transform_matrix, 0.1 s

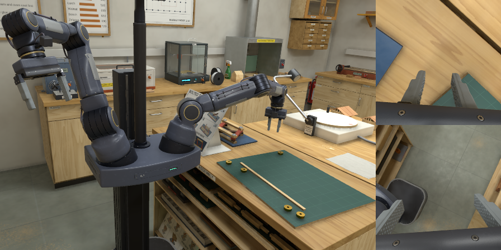R 255 -389 441, 35 20 -91, 50 -86 0, 110. L 50 778 110, 0 0 -100, 84 54 0, 40. Base. Camera 1160 -488 675, -80 50 -33, 51 86 4
right matrix: 0.789 0.504 0.352 0.255 0.461 -0.864 0.203 -0.389 0.406 0.003 -0.914 0.441; gripper: 0.110
left matrix: -0.540 0.841 -0.002 0.050 0.841 0.540 0.002 0.778 0.003 -0.001 -1.000 0.110; gripper: 0.040
base: 0.000 0.000 0.000

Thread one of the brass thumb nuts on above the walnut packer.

right matrix: 0.789 0.504 0.351 0.255 0.461 -0.864 0.204 -0.389 0.406 0.001 -0.914 0.440
left matrix: -0.803 0.595 0.006 0.107 0.595 0.803 0.000 0.753 -0.005 0.004 -1.000 0.110
